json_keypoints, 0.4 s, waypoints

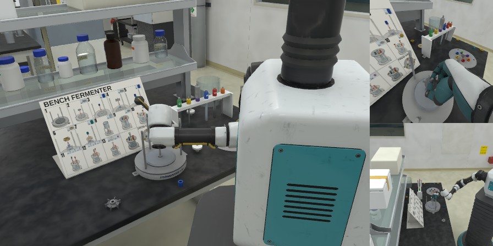R 373 -583 117, 44 -20 -87, -41 -91 0, 4, tips 18 32 107, 18 59 108, 6 44 66, -10 42 59, -22 41 54. Base. Camera 65 394 710, 18 -87 -46, -98 -19 -4
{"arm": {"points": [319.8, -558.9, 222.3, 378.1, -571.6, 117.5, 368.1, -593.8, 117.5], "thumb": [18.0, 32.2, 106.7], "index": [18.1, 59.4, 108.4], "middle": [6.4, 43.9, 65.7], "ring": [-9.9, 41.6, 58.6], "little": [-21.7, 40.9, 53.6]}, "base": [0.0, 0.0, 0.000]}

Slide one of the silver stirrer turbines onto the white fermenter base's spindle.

{"arm": {"points": [319.4, -560.0, 170.3, 377.1, -573.5, 65.5, 369.2, -591.9, 65.4], "thumb": [17.8, 34.2, 105.0], "index": [18.7, 55.2, 106.3], "middle": [6.4, 43.9, 65.8], "ring": [-10.0, 41.6, 58.4], "little": [-21.3, 40.9, 53.8]}, "base": [-0.7, -0.5, 0.000]}
